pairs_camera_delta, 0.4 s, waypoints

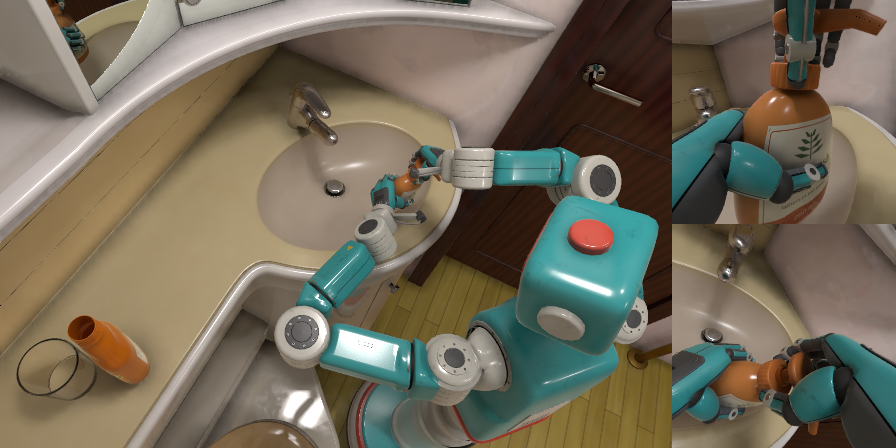R 146 -92 804, -32 44 84, -5 -89 45, 23, tips 9 16 81, 15 48 83, 3 50 82, -8 45 80, -18 46 72. L 129 -65 864, 56 -9 82, 31 94 -10, 35, tips 21 -7 81, 13 -53 83, 2 -51 83, -10 -49 80, -19 -46 72. Camera 1630, 10 -49 -87

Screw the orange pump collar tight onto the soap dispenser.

R: position x=-5 y=-10 z=+8 rotation rx=-5.4 ry=+5.9 rz=+16.5 grip=-15 thumb thumb_x=+9 thumb_y=+41 thumb_z=-33 index index_x=-2 index_y=-28 index_z=-14 middle middle_x=+0 middle_y=-17 middle_z=-7 ring ring_x=+0 ring_y=+0 ring_z=+0 little little_x=+0 little_y=+0 little_z=+0 | L: position x=-10 y=-12 z=+4 rotation rx=+8.9 ry=-12.1 rz=-18.6 grip=-15 thumb thumb_x=-3 thumb_y=-51 thumb_z=-37 index index_x=+0 index_y=+31 index_z=-13 middle middle_x=+1 middle_y=+16 middle_z=-6 ring ring_x=+2 ring_y=+8 ring_z=-3 little little_x=+1 little_y=+0 little_z=+0
